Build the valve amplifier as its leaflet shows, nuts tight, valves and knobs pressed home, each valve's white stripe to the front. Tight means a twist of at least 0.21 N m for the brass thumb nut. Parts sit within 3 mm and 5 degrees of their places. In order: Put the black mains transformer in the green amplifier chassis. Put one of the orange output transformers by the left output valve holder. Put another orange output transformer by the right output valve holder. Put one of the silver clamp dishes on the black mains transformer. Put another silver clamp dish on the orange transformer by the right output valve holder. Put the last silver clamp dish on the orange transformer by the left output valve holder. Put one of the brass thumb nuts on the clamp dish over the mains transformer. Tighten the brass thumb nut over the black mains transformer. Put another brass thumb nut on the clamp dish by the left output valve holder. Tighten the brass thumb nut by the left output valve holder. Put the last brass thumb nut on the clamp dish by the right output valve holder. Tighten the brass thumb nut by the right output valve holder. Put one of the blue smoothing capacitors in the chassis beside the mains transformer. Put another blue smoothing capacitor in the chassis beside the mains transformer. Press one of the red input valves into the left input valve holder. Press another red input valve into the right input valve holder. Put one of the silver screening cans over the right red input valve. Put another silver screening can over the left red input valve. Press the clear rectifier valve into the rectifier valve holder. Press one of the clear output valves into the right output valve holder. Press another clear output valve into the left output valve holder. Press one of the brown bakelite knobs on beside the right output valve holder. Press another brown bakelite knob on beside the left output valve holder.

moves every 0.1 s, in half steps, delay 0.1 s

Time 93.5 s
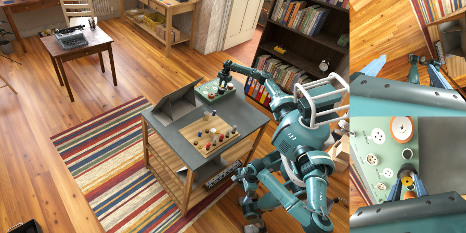C544 R614792643500600501582500443033e674734598 L599770398500600500502500600110e643720337

R500500500500392500500
R500500500500392500500
R500500500501392499500
R500500500501394499500
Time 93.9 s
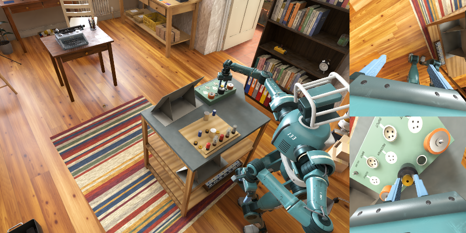C544 R614792643500600501599500511033e674734598 L599771398500600500502500600110e643720337

R500500500499400499500
R500500500499438499500
R500500500500478500500
R500500500
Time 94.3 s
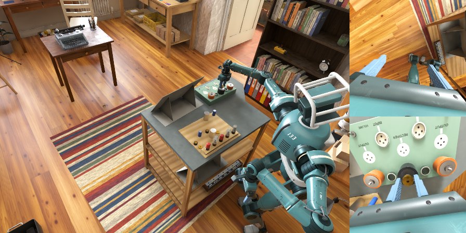C544 R614792643501600501577499564033e674734598 L599771398500600500502500600110e643720337

hold
R500500500500508500485
R500500500500546500500
R500500500500586500500
